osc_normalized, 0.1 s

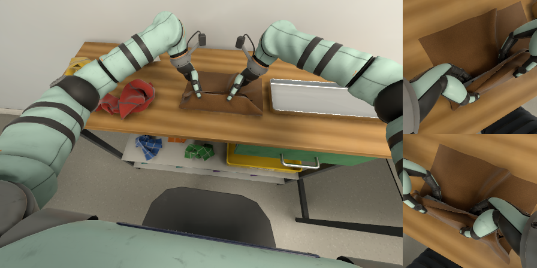R 493 -25 885, -73 49 -48, 55 1 -83, 24, tips 11 22 104, 18 60 106, 3 58 106. L 491 73 886, -75 -44 -49, -55 -1 84, 23, tips 12 -24 104, 18 -61 105, 3 -59 104. Base. Head 8 55. Camera 148 10 1313, 42 8 -90, 14 -99 -2

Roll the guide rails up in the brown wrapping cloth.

[0.000, 0.000, 0.000, 0.000, 0.000, 0.000, 0.76, 0.000, 0.000, 0.000, 0.000, 0.000, 0.000, 0.000, 0.000, 0.000, -0.001, -0.002, 0.005, 0.000, 0.000, 0.000, 0.80, 0.000, 0.000, 0.000, 0.000, 0.000, 0.000, 0.000, 0.000, 0.000, 0.000, 0.000, 0.000, 0.000, 0.000]
